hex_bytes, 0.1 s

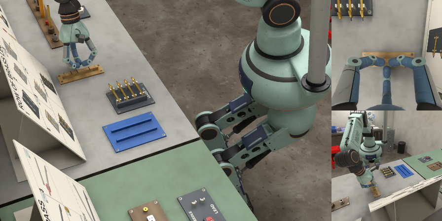R -233 1169 1356, 17 93 -33, -98 19 4, 10, tips 0 -13 133, 11 7 133, -11 7 132. Camera 2005, 2 71 71, 100 -4 0

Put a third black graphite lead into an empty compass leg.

7D7842809800800800EEF800800800800800800800800800
